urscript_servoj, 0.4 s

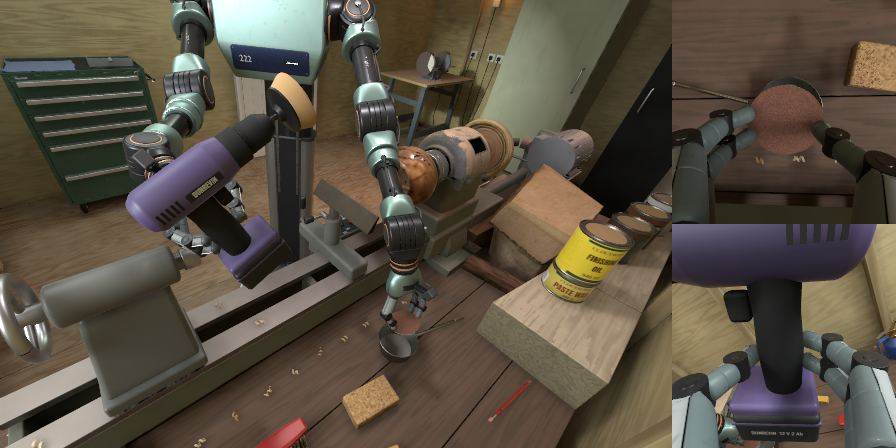R joints 52 -16 36 74 -39 32, 787 116 1152, 61 79 -8, 68 -57 -46, 35, tips 0 -30 145, 12 23 147, -12 23 147. L joints 47 15 24 0 -62 120, 630 448 821, 12 20 -97, 65 -75 -7, 52, tips 0 34 145, 12 -35 147, -12 -35 147. Torso joints 822. Camera 1094 288 1413, -80 -4 -59, -11 99 8
servoj([0.9091, -0.2872, 0.6346, 1.2887, -0.6813, 0.5567]) # right
rq_move(184) # right
set_thumb([0.000, -0.030, 0.145]) # right
set_index([0.012, 0.023, 0.147]) # right
set_middle([-0.012, 0.023, 0.147]) # right
servoj([0.8147, 0.2626, 0.4111, 0.0018, -1.0761, 2.0979]) # left
rq_move(149) # left
set_thumb([0.000, 0.034, 0.145]) # left
set_index([0.012, -0.035, 0.147]) # left
set_middle([-0.012, -0.035, 0.147]) # left
set_torso([0.822])

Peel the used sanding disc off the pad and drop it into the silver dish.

servoj([0.9006, -0.2888, 0.6554, 1.2771, -0.6852, 0.5771]) # right
rq_move(213) # right
set_thumb([0.000, -0.001, 0.134]) # right
set_index([0.012, -0.002, 0.137]) # right
set_middle([-0.012, -0.003, 0.137]) # right
servoj([0.8224, 0.2624, 0.3889, -0.0020, -1.0699, 2.1001]) # left
rq_move(179) # left
set_thumb([0.000, 0.019, 0.142]) # left
set_index([0.012, -0.023, 0.145]) # left
set_middle([-0.012, -0.022, 0.145]) # left
